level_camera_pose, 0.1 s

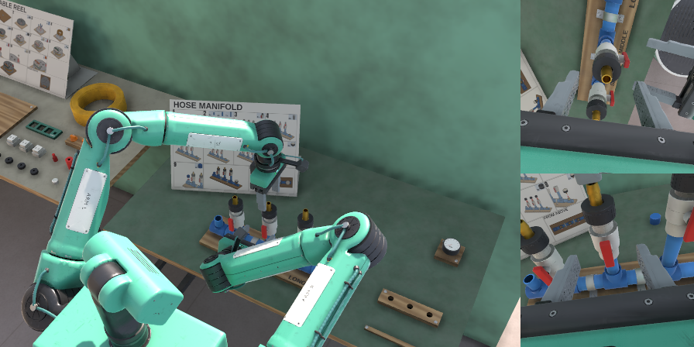R -62 1258 1003, 45 34 82, 88 0 -48, 68. L -30 1173 1062, -1 100 0, -48 -1 -88, 66. Base. Camera 1443, -3 71 70, 100 5 0
R485814501545534582588500452068 L493793516499600500452499412066 B500500500

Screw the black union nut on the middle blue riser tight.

R486815503 L492796515
